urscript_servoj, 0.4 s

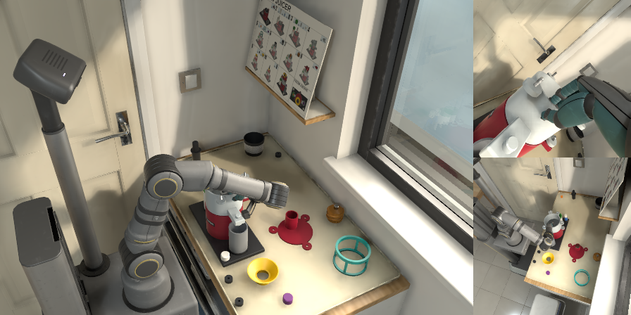R joints 0 12 -11 108 55 95 -128, 380 97 203, -8 39 -92, -19 90 40, 0, tips 13 36 104, 18 44 105, 4 45 105. Torso joints 494. Base. Camera -56 -840 1177, 34 71 -62, 90 -43 0
servoj([0.0052, 0.2073, -0.2001, 1.8773, 0.9657, 1.6497, -2.2270])
rq_move(255)
set_thumb([0.013, 0.036, 0.104])
set_index([0.018, 0.044, 0.105])
set_middle([0.004, 0.045, 0.105])
set_torso([0.494])
set_base([0.000, 0.000, 0.0000])

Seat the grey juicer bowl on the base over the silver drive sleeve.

servoj([0.0058, 0.2160, -0.1989, 1.8734, 0.9645, 1.6521, -2.2341])
rq_move(250)
set_thumb([0.013, 0.032, 0.104])
set_index([0.018, 0.048, 0.105])
set_middle([0.003, 0.048, 0.105])
set_base([0.000, 0.000, 0.0001])
